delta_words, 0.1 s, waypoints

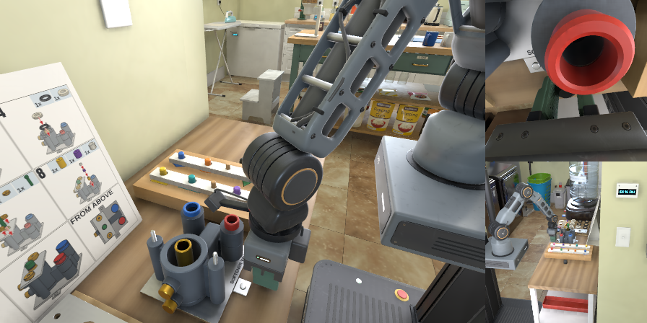R 48 356 246, 0 100 0, 36 -1 93, 27. Base. Camera 380, 1 54 84, 100 -2 0

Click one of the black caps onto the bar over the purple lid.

R left 10 up 44 away 10 tipaway 0 close 27 B500500500
